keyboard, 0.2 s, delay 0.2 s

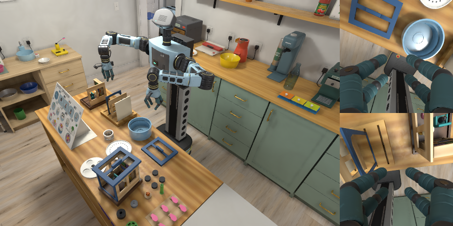R -432 832 1415, 0 100 1, -59 -1 81, 27, tips 19 -22 131, 19 22 131, -19 21 131, -19 -21 131. L -72 820 1072, 0 100 0, -93 0 37, 28, tips 19 22 131, 19 -22 131, -19 -22 131, -19 22 131. Base. Camera 1100, 2 63 77, 100 -4 0

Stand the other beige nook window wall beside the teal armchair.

R> d17 f13 s46 k1 q4
